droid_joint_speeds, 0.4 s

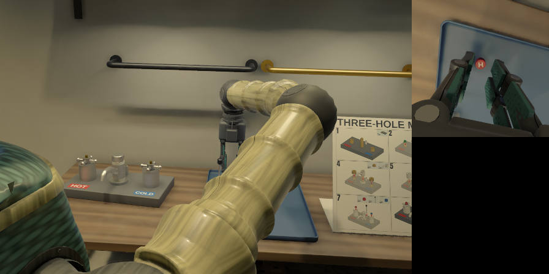R joints 106 15 64 56 116 81 22, 972 -76 57, 0 0 -100, 22 -97 0, 28. Torso joints 493. Base. Camera -203 -393 536, 90 31 -30, 33 -94 2

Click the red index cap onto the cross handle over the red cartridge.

[-0.04, 0.00, -0.01, 0.00, -0.02, -0.04, 0.00, 0.75, 0.000, 0.000, 0.000, 0.000]
